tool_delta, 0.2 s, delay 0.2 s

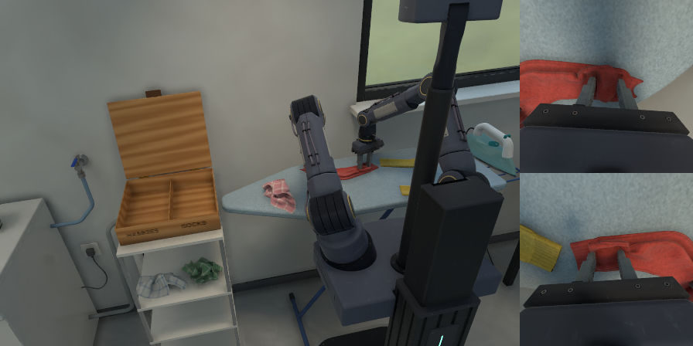R 389 845 1359, 0 100 0, -90 0 -44, 36. L 178 845 1363, 0 100 0, -90 0 44, 36. Base. Camera 1745, -4 53 85, 100 7 0

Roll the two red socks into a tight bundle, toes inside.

R501499462 L502501462500500500500 B500500500
